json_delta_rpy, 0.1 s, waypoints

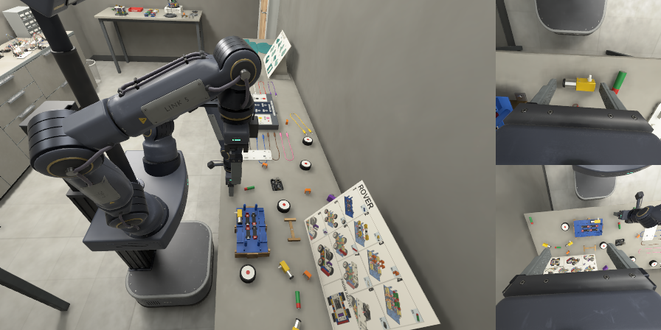R 386 -223 479, 0 0 -100, 0 100 0, 110. L 373 66 28, 0 0 -100, 4 100 0, 84. Base. Camera 379 -607 853, 7 70 -71, 100 -5 4

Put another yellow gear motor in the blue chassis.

{"right": {"position": {"x": -0.6, "y": -0.6, "z": 0.1}, "rotation": {"roll": 0.0, "pitch": -0.1, "yaw": 0.0}}, "left": {"position": {"x": -0.1, "y": -0.5, "z": -9.6}, "rotation": {"roll": -0.1, "pitch": -0.3, "yaw": 0.0}, "grip": 0.40}, "base": {"forward": 0.6, "left": -0.1, "turn_left": 0.0}}
